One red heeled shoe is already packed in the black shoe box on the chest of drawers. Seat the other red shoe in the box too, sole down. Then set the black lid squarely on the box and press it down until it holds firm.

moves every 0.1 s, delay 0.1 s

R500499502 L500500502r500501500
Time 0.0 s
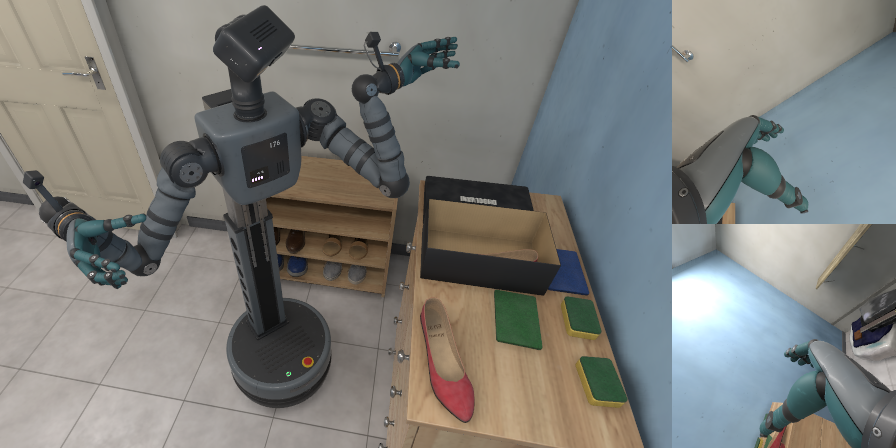C543 R411631378599488496497506400096t515488623i521606624m504606625r487607622l472604602e381697427 L568593494597483485486505401096t515512623i521394624m504394625r487393622l472396602e539666468

L500503498501501501500t500494501i500506501m500506500r500506500l500504502
L499508491503503503500t500489501i500511501m500512500r500512500l500509504
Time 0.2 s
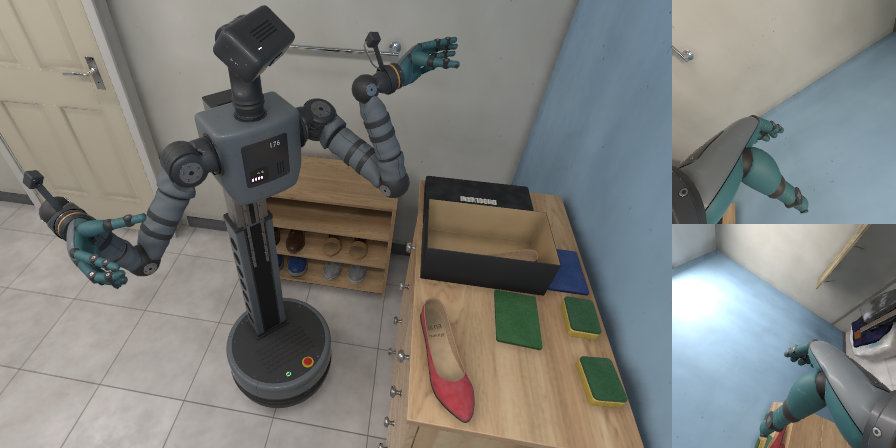C543 R411631378599488496497507400096t515488623i521606624m504606625r487607622l472604602e381697427 L568594494597483484485506401096t515511623i521396625m504395625r487395622l472396603e538667468

R500500501 L498514481507505505500t500493502i500504501m500504500r500506500l500505503
L498520473509506507500t500483502i500508501m500505500r500506500l500504502
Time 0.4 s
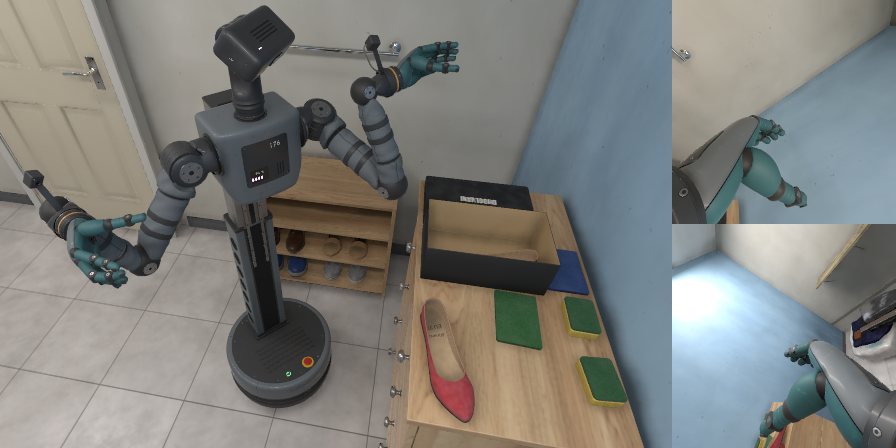C543 R411631378599488496497507400096t515488623i521606624m504606625r487607622l472604602e381697427 L568595491597486481482508402087t515504624i521403626m504402625r487402622l472402605e538667467

L498525467511508508500t500497500i500503500m500503500l500497499
L497527464513509509500t500493500i500505500m500503500l501502501e485521499
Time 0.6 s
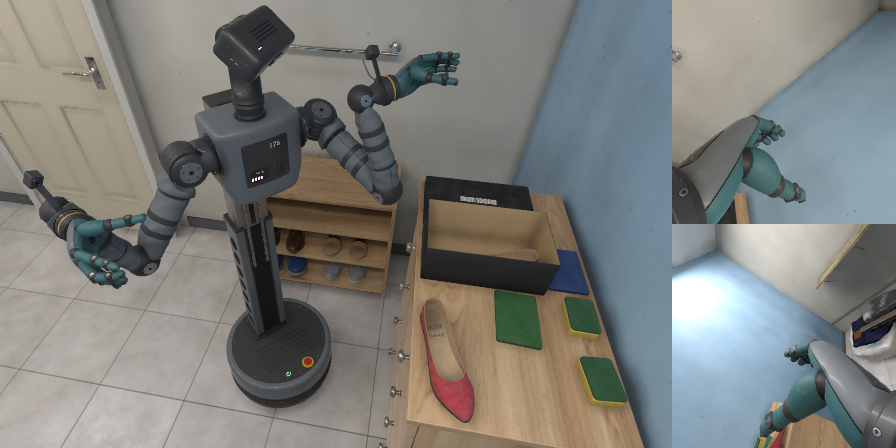C543 R411631378599488496497507400096t515488623i521606624m504606625r487607622l472604602e381697427 L567601484597493476477515404080t515498626i521404626m504402625r488403622l472403606e535671466

L497528463513509510500t500486500i500508501m500506500e485519499
L498529463513509510500t500502500i500500499m500501500e484518498
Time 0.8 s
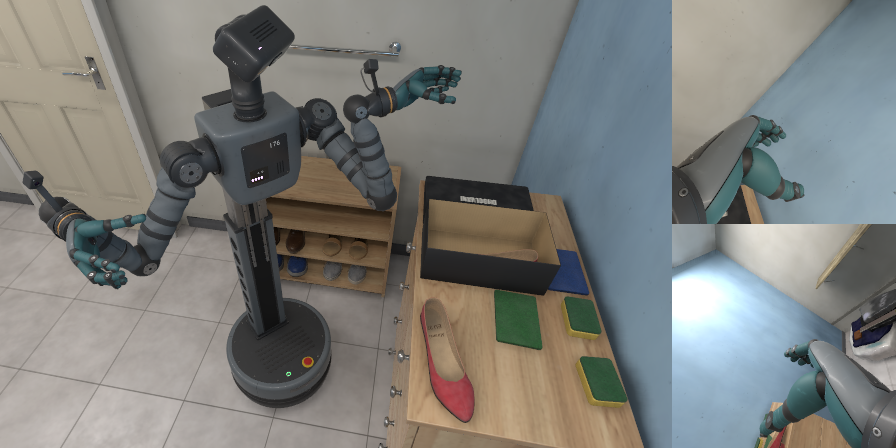C543 R411631378599488496497507400096t515488623i521606624m504606625r487607622l472604602e381697427 L566609473594505468467524409073t515494626i521408626m504405625r488405622l472403606e530678466

L498528462513510510500t500507499i500498499e484516498
L498528461513510510500
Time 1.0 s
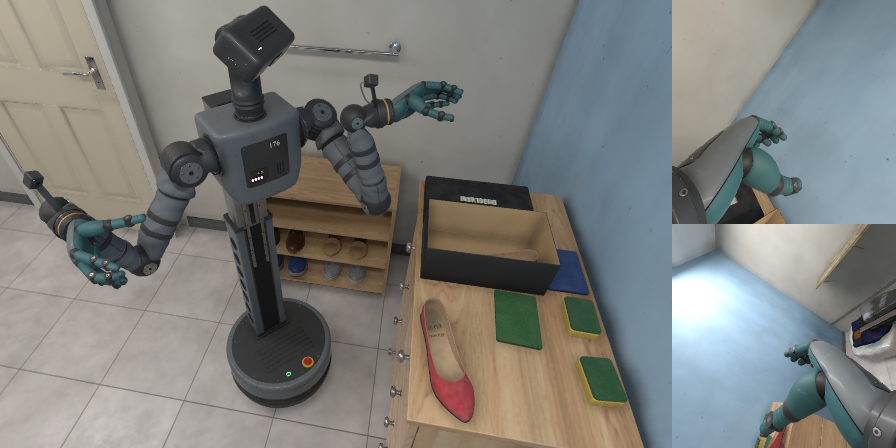C543 R411631378599488496497507400096t515488623i521606624m504606625r487607622l472604602e381697427 L566614466592513463461529412068t515492626i521410626m504407625r488405622l473404606e528680466

L498528462512509510500
L498528462513509510500
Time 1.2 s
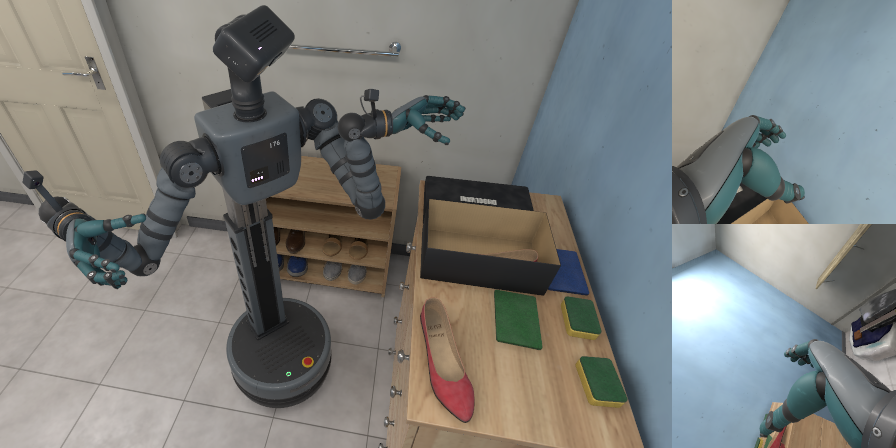C543 R411631378599488496497507400096t515488623i521606624m504606625r487607622l472604602e381697427 L565621457588524459453534419079t515500625i521406625m504406625r488405622l473404607e524683465

L499528461513510510500
L499528461513510510500e489506498
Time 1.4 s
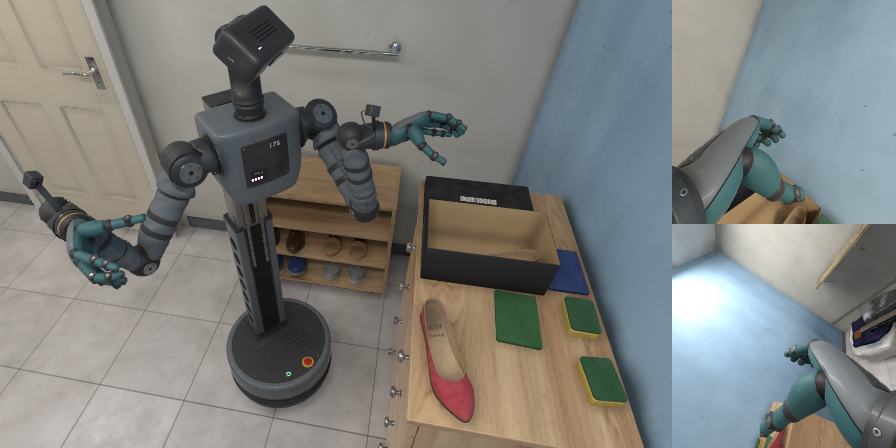C543 R411631378599488496497507400096t515488623i521606624m504606625r487607622l472604602e381697427 L564627448583534456445538426080t515501625i521406625m504406625r488405622l473404607e521685465

L498528462513510510500
L498528462512509509500
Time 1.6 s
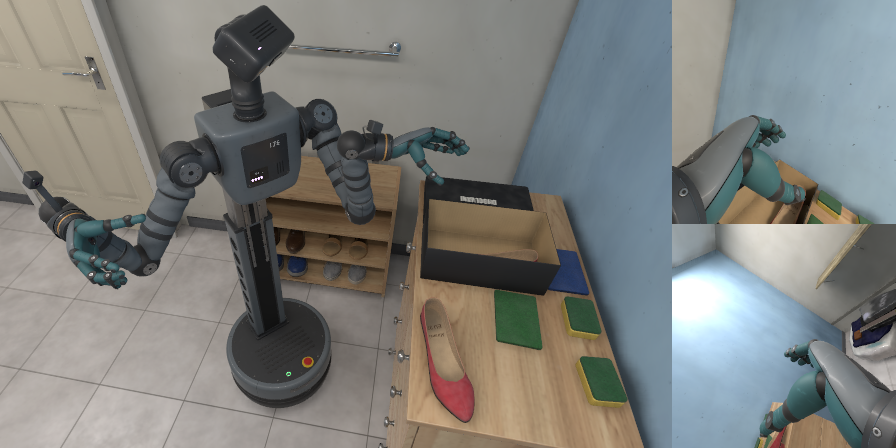C543 R411631378599488496497507400096t515488623i521606624m504606625r487607622l472604602e381697427 L564634438577545454437541434080t515501625i521406625m504406625r488405622l473404607e518687464

L498528461512509509500e495500496
L499527460513510510500e503495497
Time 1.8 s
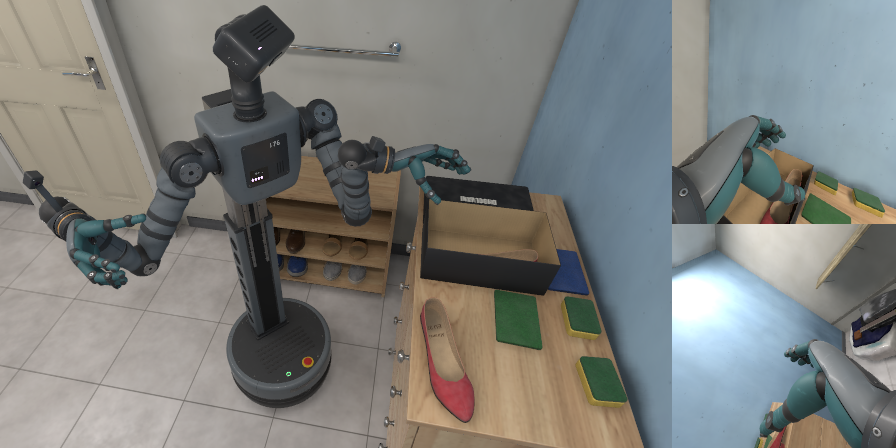C543 R411631378599488496497507400096t515488623i521606624m504606625r487607622l472604602e381697427 L563641429570554454430542443080t515501625i521406625m504406625r488405622l473404607e515687463

L500527461513510510500e503493495
L499528461513509510500e503492494
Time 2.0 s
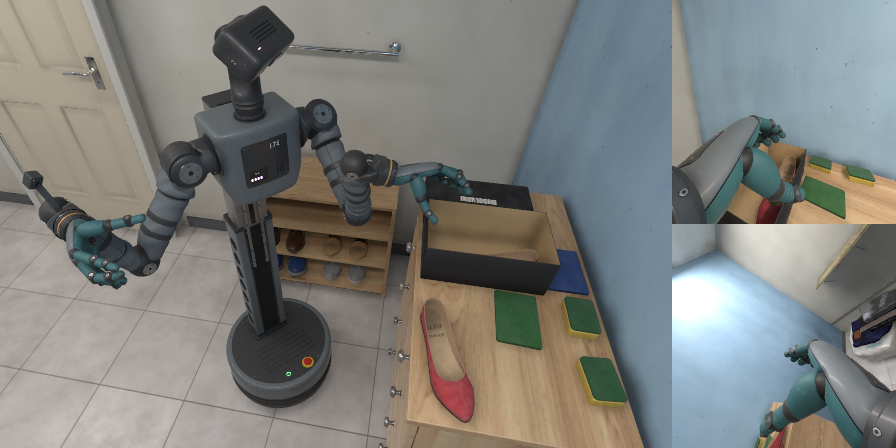C543 R411631378599488496497507400096t515488623i521606624m504606625r487607622l472604602e381697427 L562647420562564455423542452080t515501625i521406625m504406625r488405622l473404607e516686463

L498528461512509510500e504490493
L499527460512510509500e505487492
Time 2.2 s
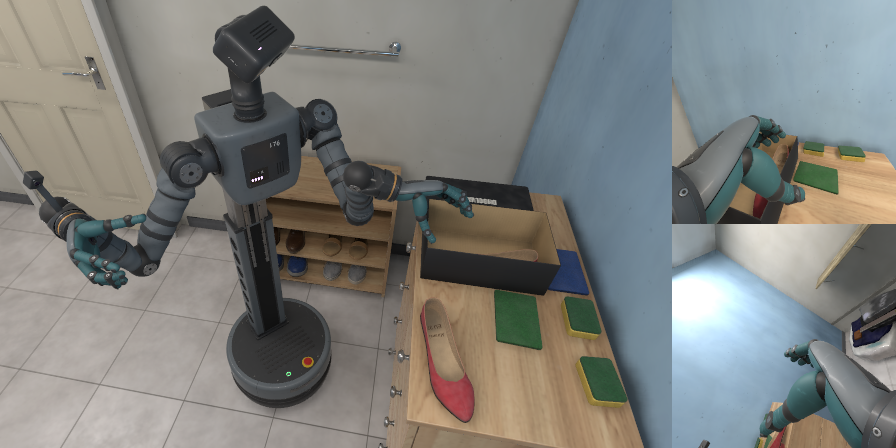C543 R411631378599488496497507400096t515488623i521606624m504606625r487607622l472604602e381697427 L562654411554573458417540462080t515501625i521406625m504406625r488405622l473404607e516685461

L499527460512510509500e508483492
L499527460512510510500e508479490
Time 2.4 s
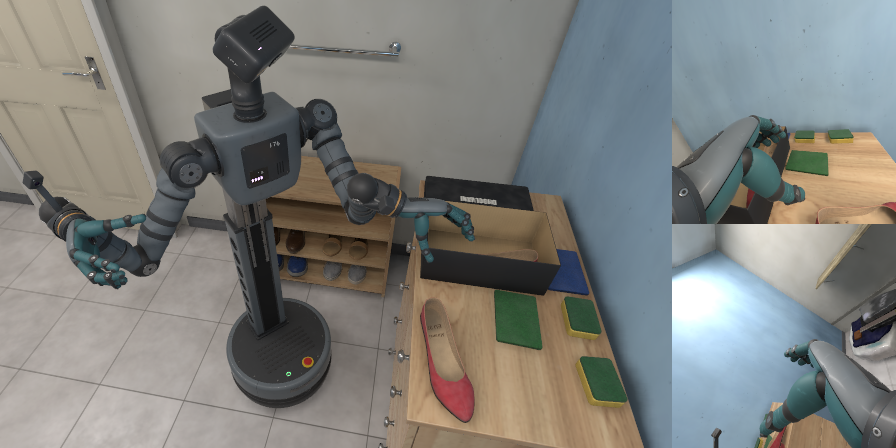C543 R411631378599488496497507400096t515488623i521606624m504606625r487607622l472604602e381697427 L561661402546580462412538472080t515501625i521406625m504406625r488405622l473404607e517682460

L499528460513510510500e507476488
L499528459513510510500e506470485
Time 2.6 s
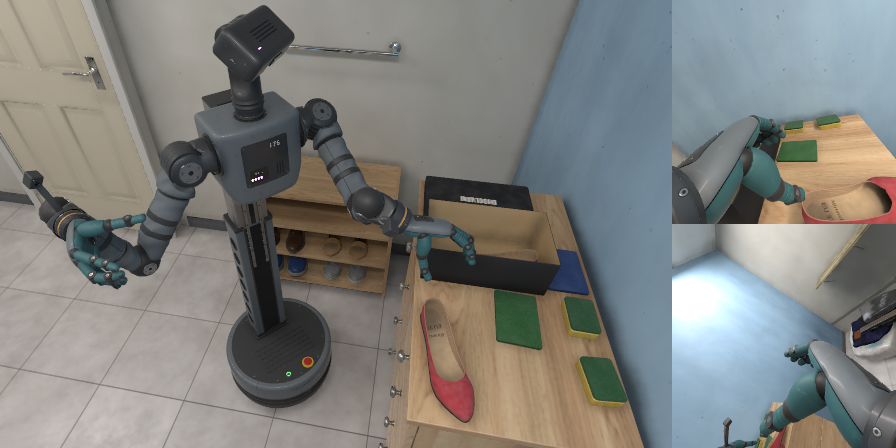C543 R411631378599488496497507400096t515488623i521606624m504606625r487607622l472604602e381697427 L560667393537587468407533482080t515501625i521406625m504406625r488405622l473404607e519678458

L499525462511509509500e503467484
L499523466510508508500e498464483
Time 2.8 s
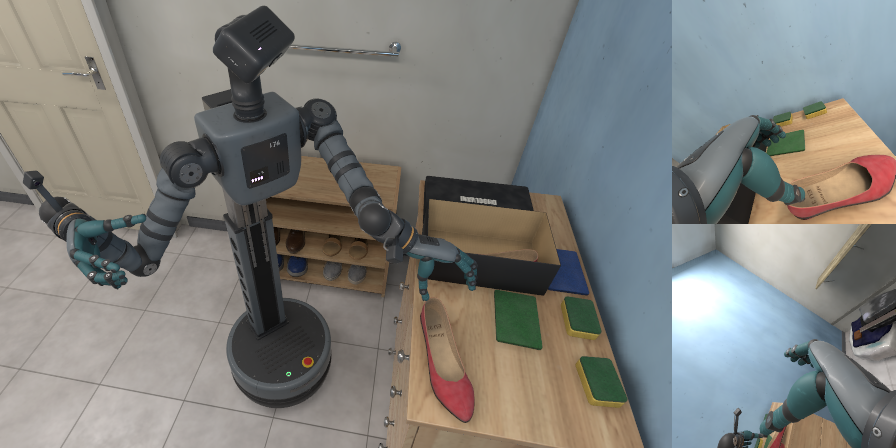C543 R411631378599488496497507400096t515488623i521606624m504606625r487607622l472604602e381697427 L560674384529592475404527492080t515501625i521406625m504406625r488405622l473404607e520672454

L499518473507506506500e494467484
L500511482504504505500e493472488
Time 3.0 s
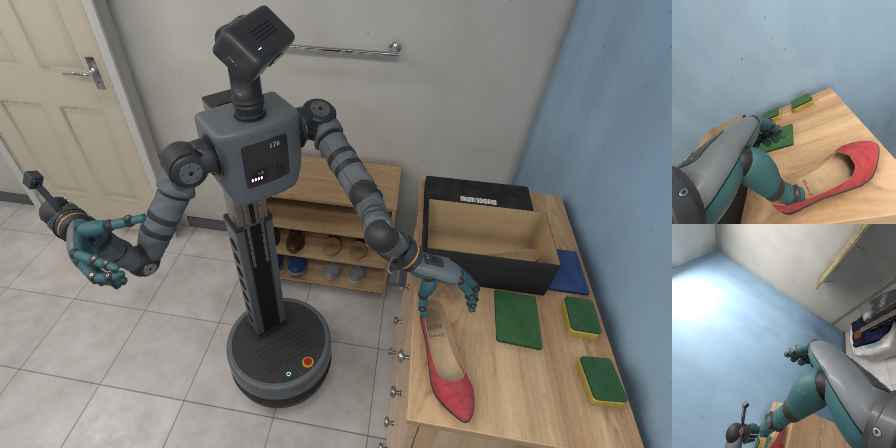C543 R411631378599488496497507400096t515488623i521606624m504606625r487607622l472604602e381697427 L559680377522596481402522499080t515501625i521406625m504406625r488405622l473404607e520664451

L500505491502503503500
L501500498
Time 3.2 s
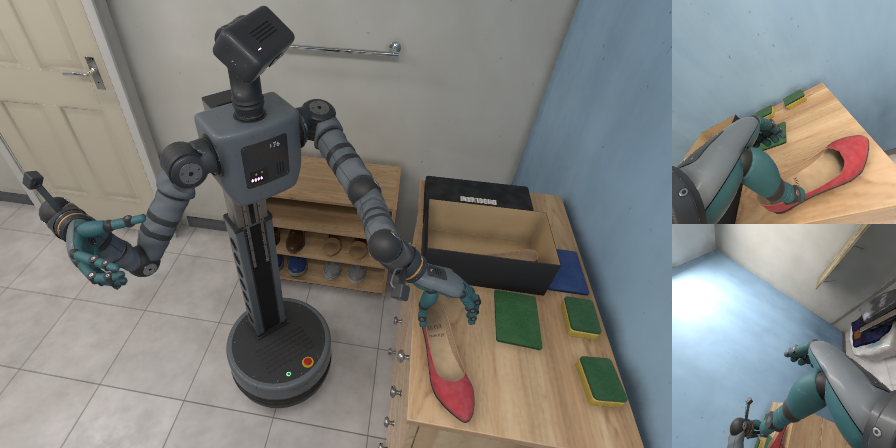C543 R411631378599488496497507400096t515488623i521606624m504606625r487607622l472604602e381697427 L559682373518597484402519502080t515501625i521406625m504406625r488405622l473404607e518658448

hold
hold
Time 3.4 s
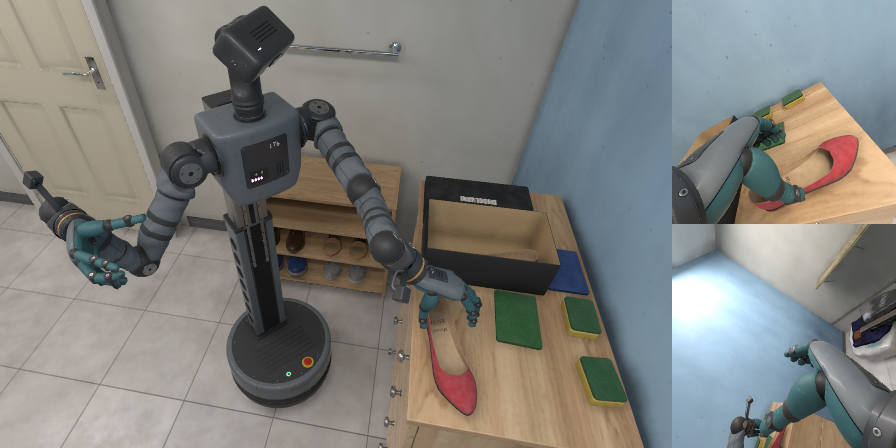C543 R411631378599488496497507400096t515488623i521606624m504606625r487607622l472604602e381697427 L559682373518597484402519503080t515501625i521406625m504406625r488405622l473404607e518657448

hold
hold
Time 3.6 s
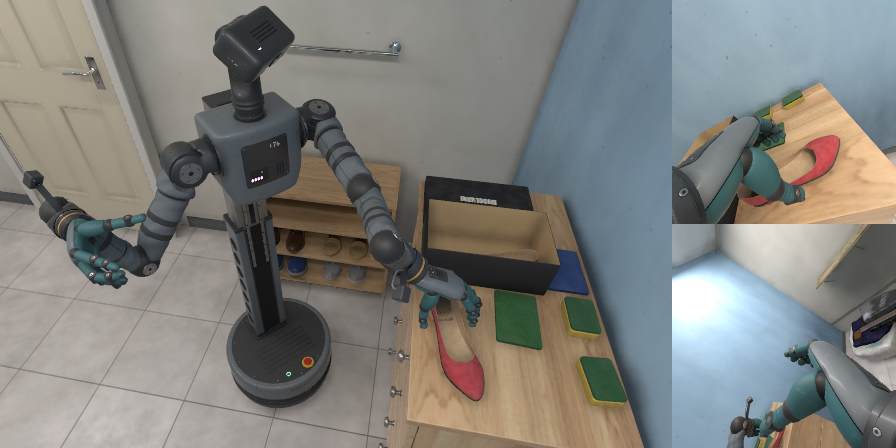C543 R411631378599488496497507400096t515488623i521606624m504606625r487607622l472604602e381697427 L559682373518597483402519503080t515501625i521406625m504406625r488405622l473404607e518657448

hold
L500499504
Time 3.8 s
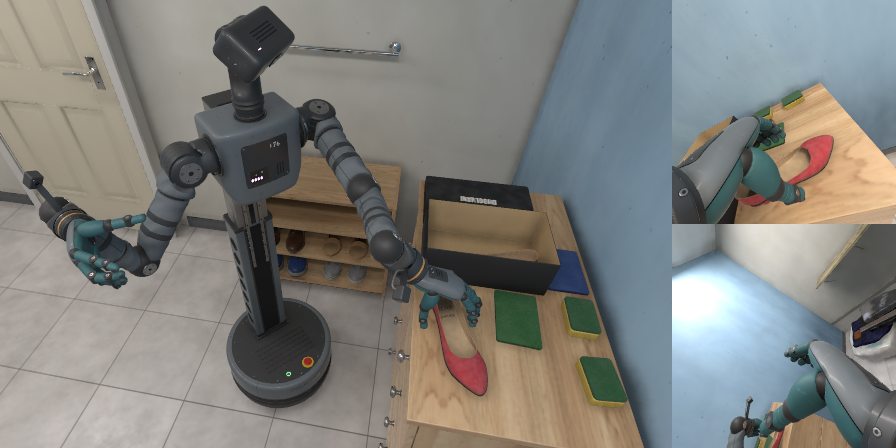C543 R411631378599488496497507400096t515488623i521606624m504606625r487607622l472604602e381697427 L559682373518597483402519503080t515501625i521406625m504406625r488405622l473404607e518657448

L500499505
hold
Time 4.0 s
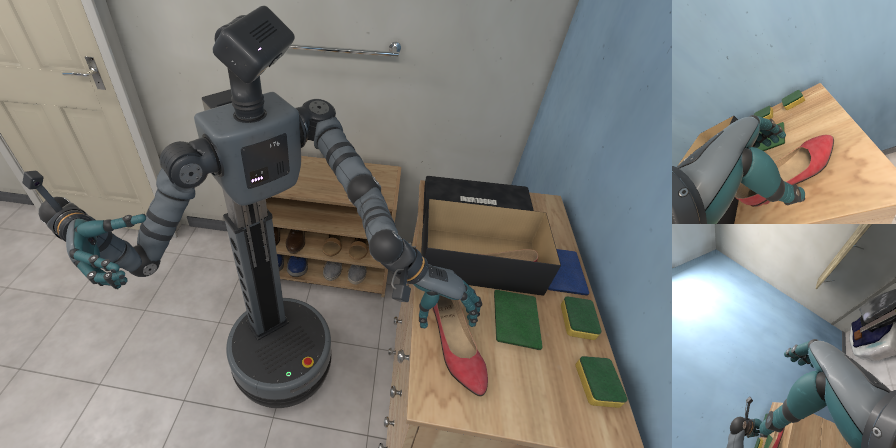C543 R411631378599488496497507400096t515488623i521606624m504606625r487607622l472604602e381697427 L559682373518597483402519503080t515501625i521406625m504406625r488405622l473404607e518657448

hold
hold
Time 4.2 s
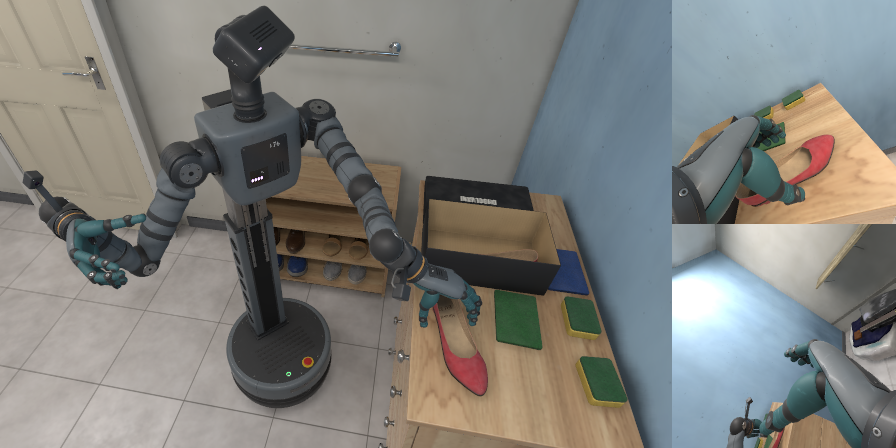C543 R411631378599488496497507400096t515488623i521606624m504606625r487607622l472604602e381697427 L559682373518597483402519503080t515501625i521406625m504406625r488405622l473404607e518657448

L505503509501498500500
L511507517502496500500e511502507
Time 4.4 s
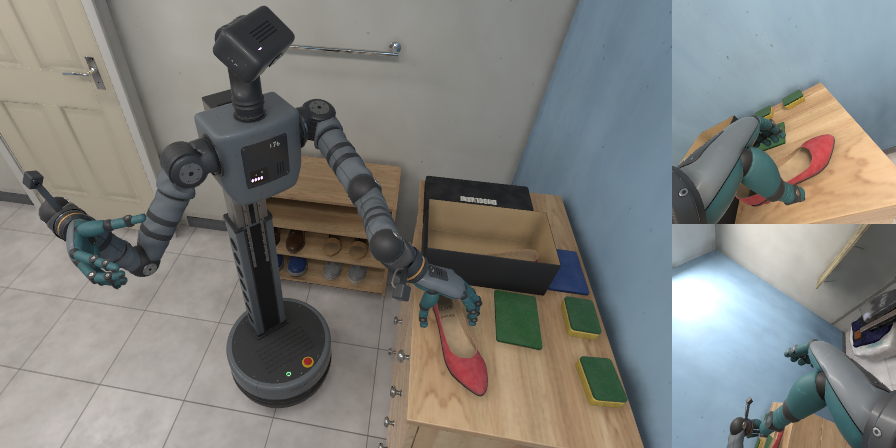C543 R411631378599488496497507400096t515488623i521606624m504606625r487607622l472604602e381697427 L559682374518597483402519502080t515501625i521406625m504406625r488405622l473404607e518657448

L518512524502494500500
L520516527502492500500
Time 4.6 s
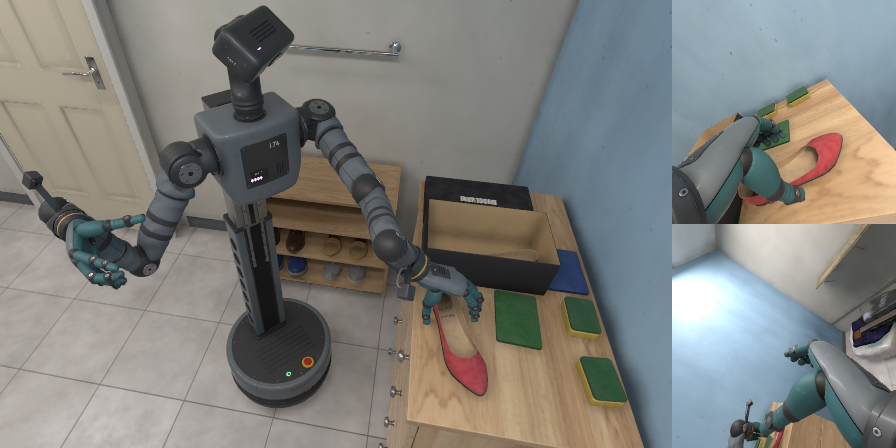C543 R411631378599488496497507400096t515488623i521606624m504606625r487607622l472604602e381697427 L562684378519597486402519499080t515501625i521406625m504406625r488405622l473404607e521658450

L515521522502494500500
L508523513501497500500
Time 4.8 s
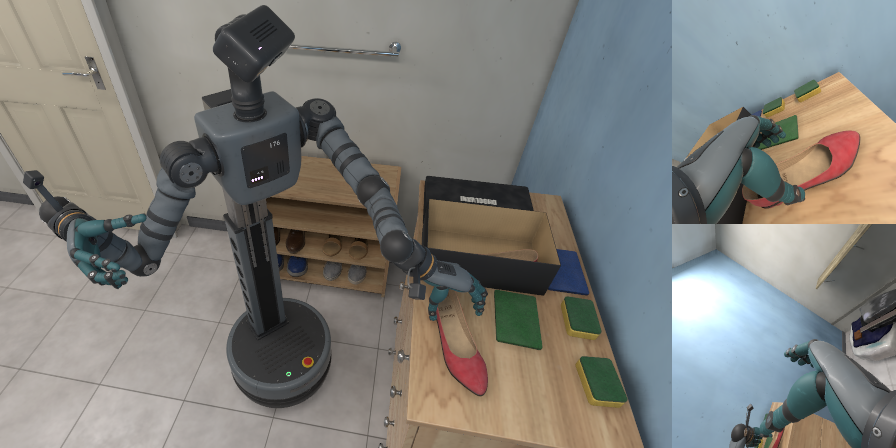C543 R411631378599488496497506400096t515488623i521606624m504606625r487607622l472604602e381697427 L567689384520597489402519493080t515501625i521406625m504406625r488405622l473404607e525663454

L503526506
L501526503
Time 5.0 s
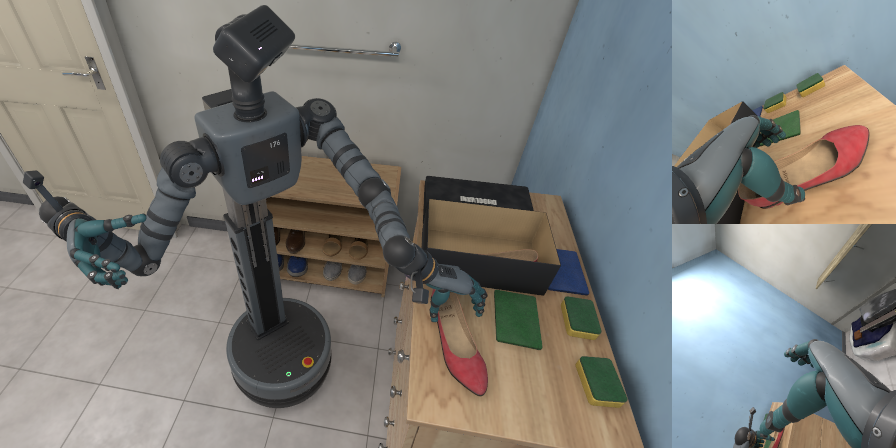C543 R411631378599488496497507400096t515488623i521606624m504606625r487607622l472604602e381697427 L568693385520597489402519492080t515501625i521406625m504406625r488405622l473404607e525665454

L500522503
L500517503
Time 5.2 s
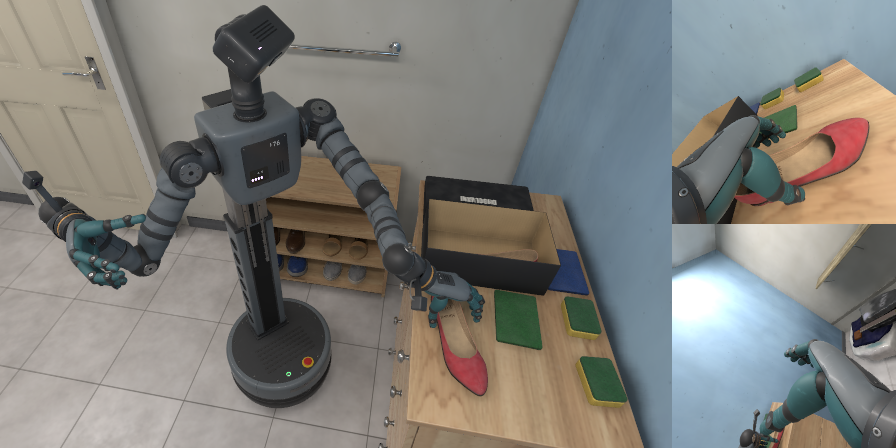C543 R411631378599488496497507400096t515488623i521606624m504606625r487607622l472604602e381697427 L568699385520597490402519492080t515501625i521406625m504406625r488405622l473404607e524667455

L500509502
hold
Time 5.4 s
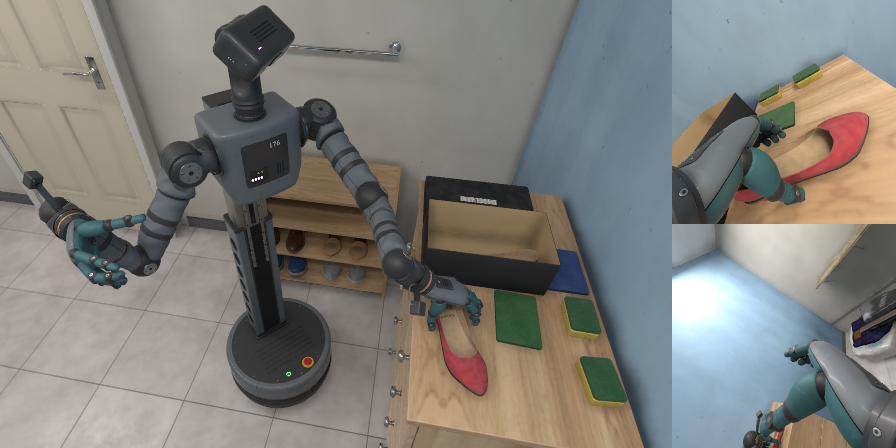C543 R411631378599488496497507400096t515488623i521606624m504606625r487607622l472604602e381697427 L568703385520597490402519492080t515501625i521406625m504406625r488405622l473404607e524669456

L500499502
Lt500498500i500504500m500503500r500503500l500502501
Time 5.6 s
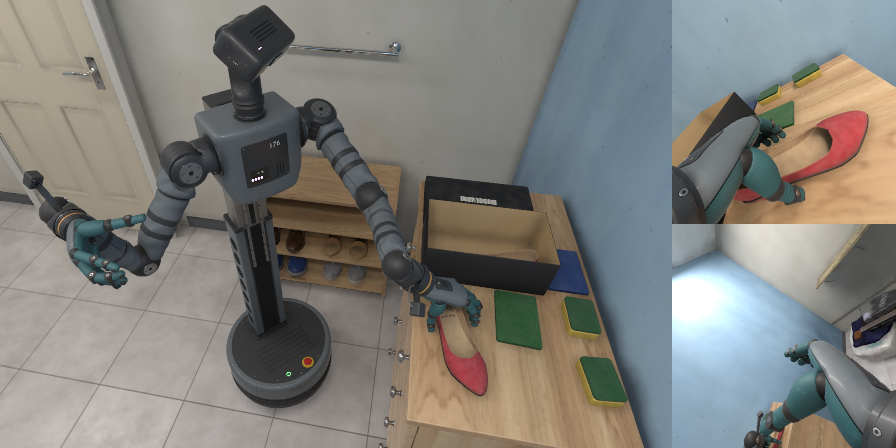C543 R411631378599488496497507400096t515488623i521606624m504606625r487607622l472604602e381697427 L568703385520597489402519492080t515501625i521406625m504406625r488405622l473404607e524669456

Lt500493500i500510500m500508500r500508500l500507503
Lt500489500i500513500m500512500r500512500l500511502
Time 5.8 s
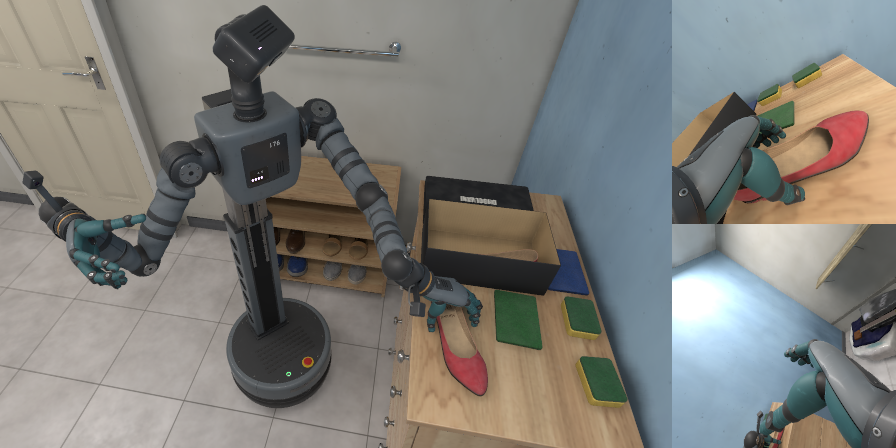C543 R411631378599488496497507400096t515488623i521606624m504606625r487607622l472604602e381697427 L568703385520597489402519492077t515500625i521408625m504407625r488406622l473405607e524669456

Lt500489500i500513500m500512500r500512500l500511502
Lt500490500i500501500m500512500r500512500l500511500
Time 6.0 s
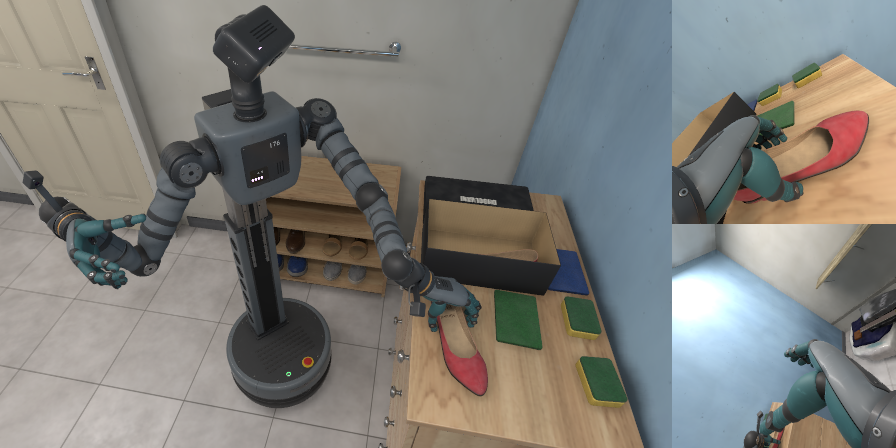C543 R411631378599488496497507400096t515488623i521606624m504606625r487607622l472604602e381697427 L568703385520597489402519492063t515493625i521415625m504415625r488414622l473413609e524669456

Lt500501500i500501500m500504500r500506500l500505500
Lt500489500i500507500m500500499
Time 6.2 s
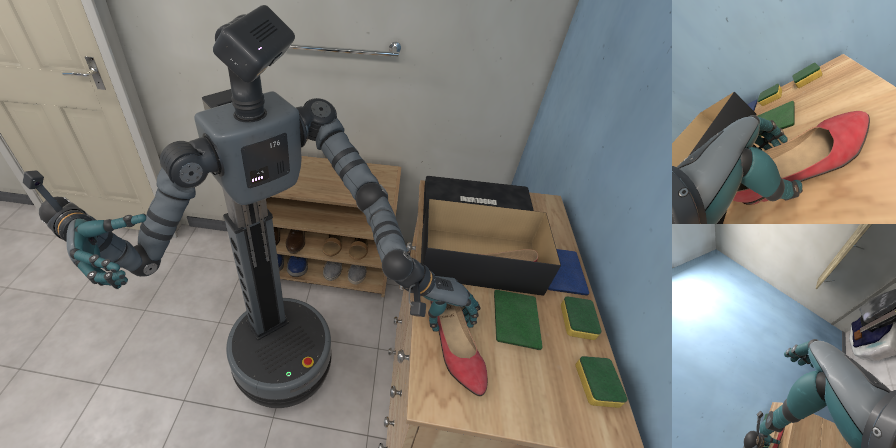C543 R411631378599488496497507400096t515488623i521606624m504606625r487607622l472604602e381697427 L568703385520597489402519492059t515492625i521416625m504419626r488421622l473419609e524669456

Lt501477498i500514499m500503499
Lt502467494i499518498m500506498
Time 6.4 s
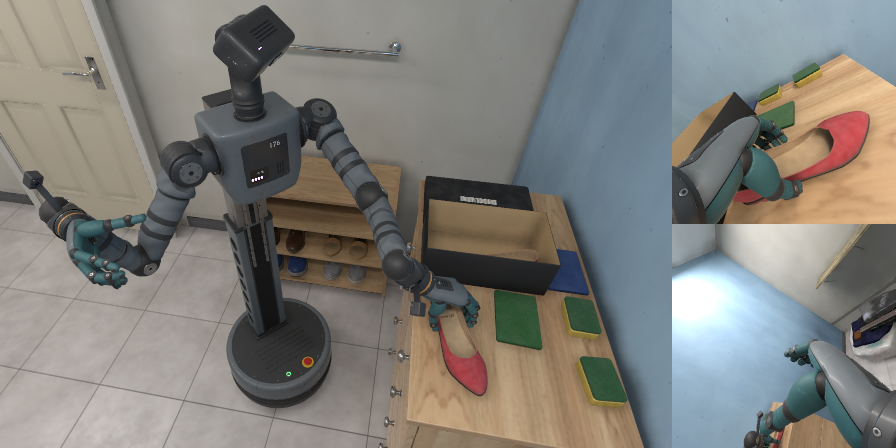C543 R411631378599488496497507400096t515488623i521606624m504606625r487607622l472604602e381697427 L568703385520597489402519492059t515492625i521417625m504419625r488422622l473420609e524669456

hold
Lt502468493i499521497m500510498r500505499l500503500
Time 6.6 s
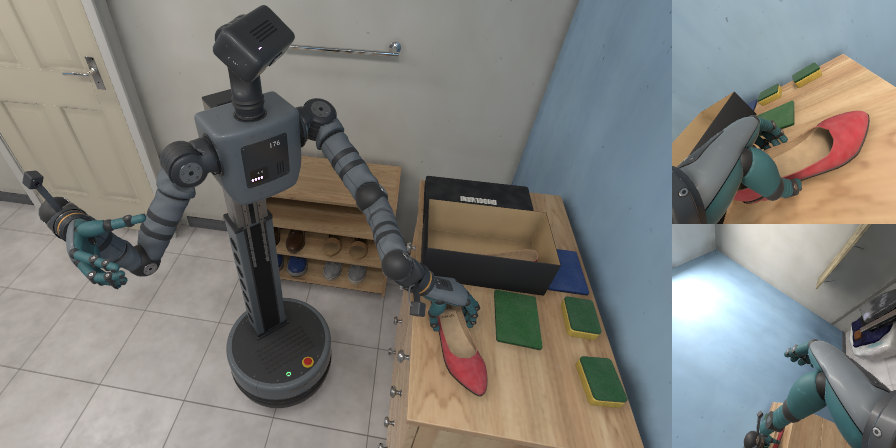C543 R411631378599488496497507400096t515488623i521606624m504606625r487607622l472604602e381697427 L568703385520597489402519492057t515490625i521416625m504418625r488421622l473420609e524669456

Lt502469494
hold
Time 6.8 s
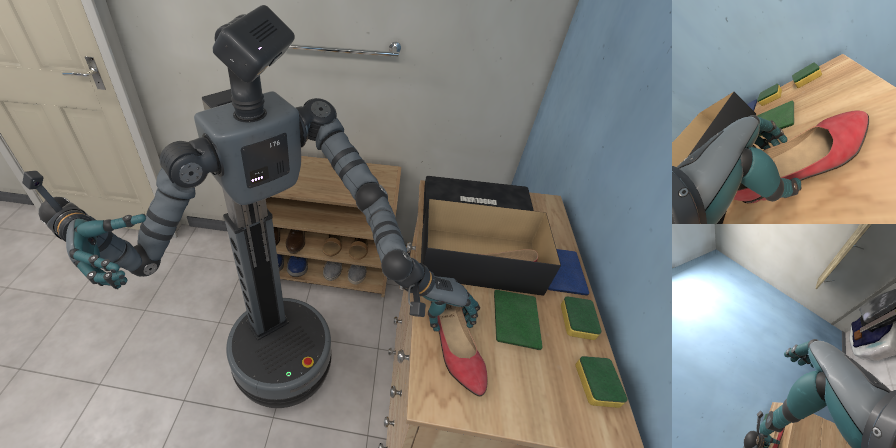C543 R411631378599488496497507400096t515488623i521606624m504606625r487607622l472604602e381697427 L568703385520597489402519492057t515489624i521416625m504419625r487422621l473422609e524669456

L500498502
L500491502500499500500
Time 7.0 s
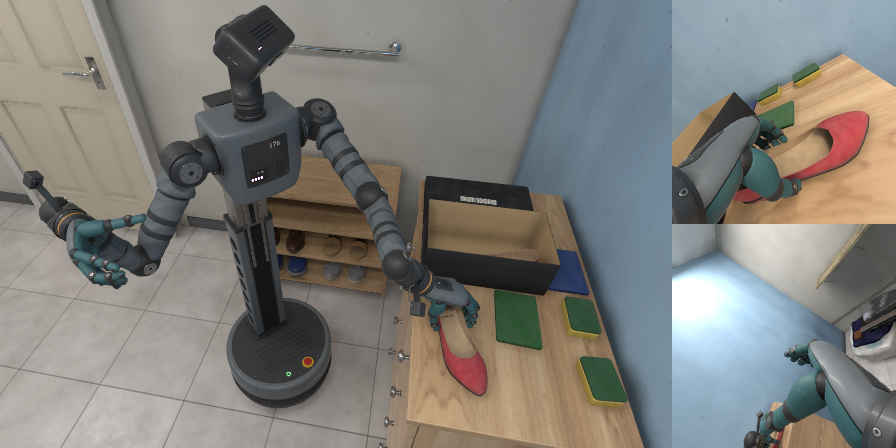C543 R411631378599488496497507400096t515488623i521606624m504606625r487607622l472604602e381697427 L568703385520597489402519492057t515490625i521417625m504419625r487422621l473423609e524669456

L500480503
L501468505500498500500
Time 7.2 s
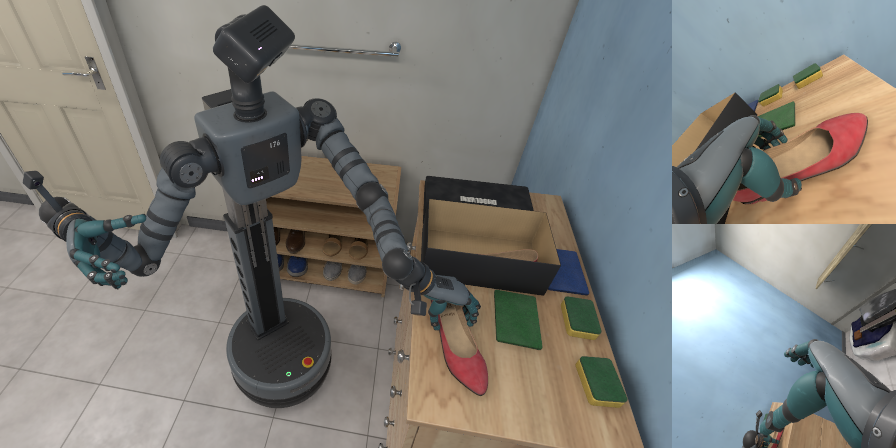C543 R411631378599488496497507400096t515488623i521606624m504606625r487607622l472604602e381697427 L568699385520597490402519491057t515490625i520417625m504419625r487423621l473423609e524668455

L503458509500496500500
L504452513500494500500
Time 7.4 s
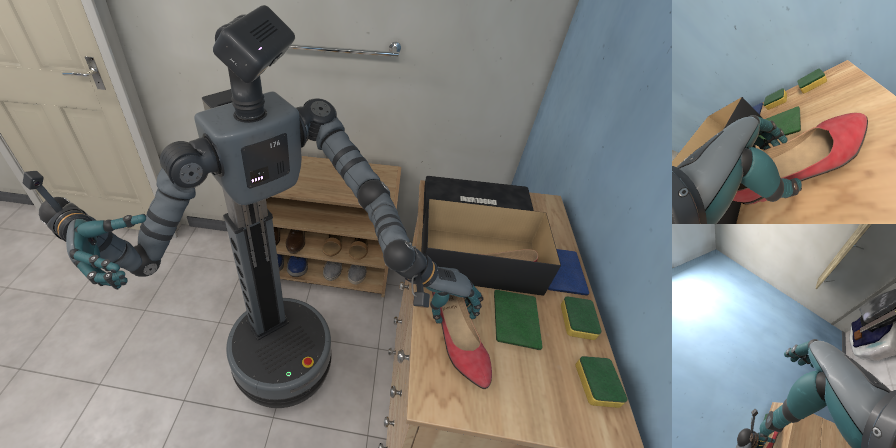C543 R411631378599488496497507400096t515488623i521606624m504606625r487607622l472604602e381697427 L568693386520598490402519490057t515490625i520417625m504419625r487423621l473423609e525666455

L506451517500492500500
L508452522500490500500
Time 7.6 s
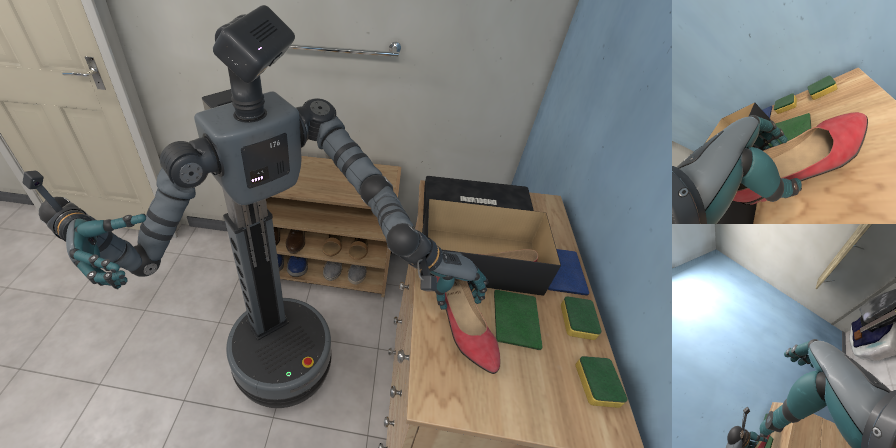C543 R411631378599488496497507400096t515488623i521606624m504606625r487607622l472604602e381697427 L570682389520598491403519485057t515490625i520417625m504419625r487423621l473423609e526662454

L509456525500488500500e508474501
L507471522500489500500
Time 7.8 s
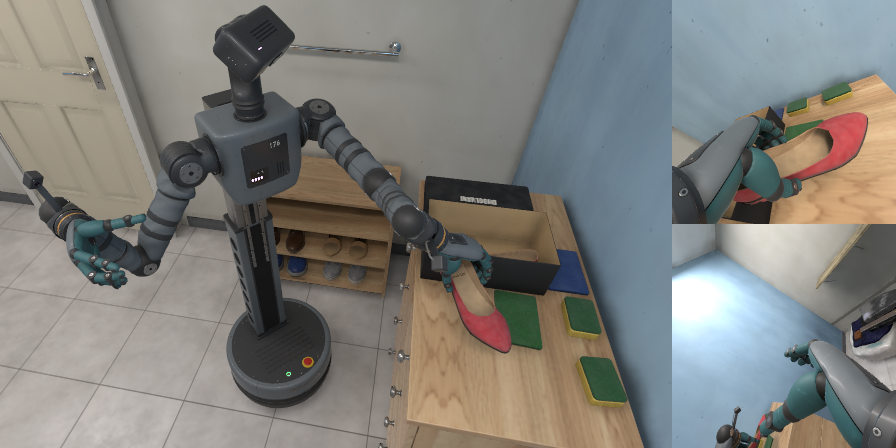C543 R411631378599488496497507400096t515488623i521606624m504606625r487607622l472604602e381697427 L571672394521598493405519477057t515490625i520417625m504419625r487423621l473423609e528657454

L506485517500492500500
L504490513500494499500e498498499
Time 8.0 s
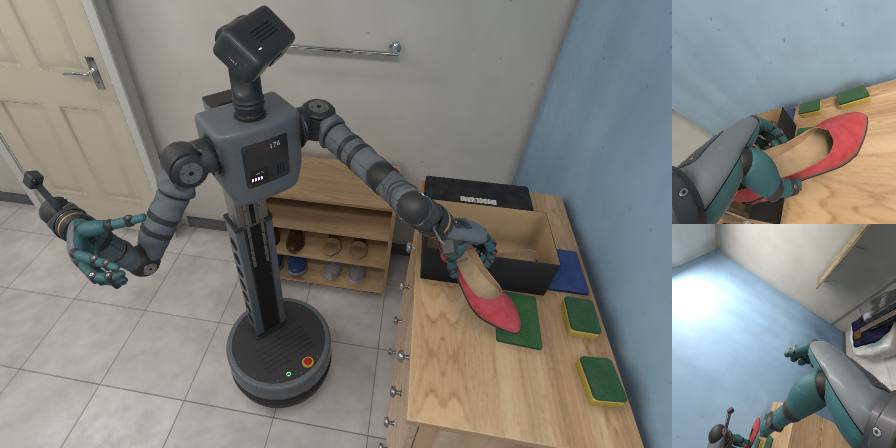C543 R411631378599488496497507400096t515488623i521606624m504606625r487607622l472604602e381697427 L573667398521598494407519469057t515490625i520417625m504420625r487423621l473423609e530653454

L504490513500494499500e487506491
L504493514500493500500e483508489
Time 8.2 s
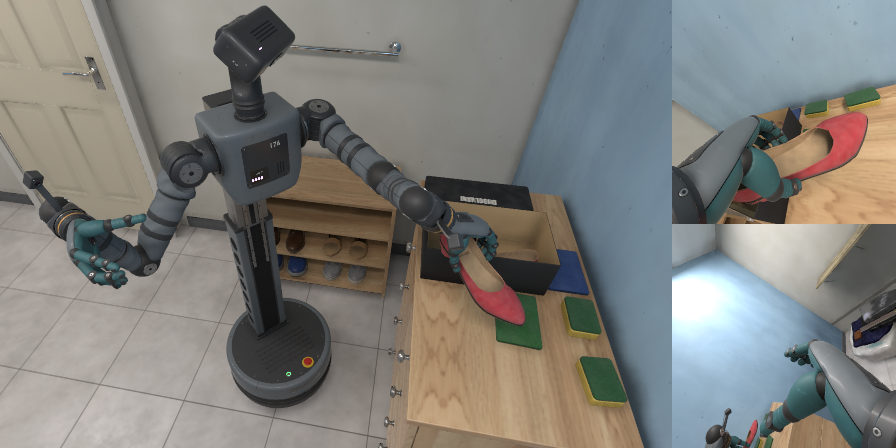C543 R411631378599488496497507400096t515488623i521606624m504606625r487607622l472604602e381697427 L574665400523597495408519465057t515490625i520417625m504420625r487423621l473423609e530652454

L506495519500491500500e485507491
L510495527500487500500e485506492
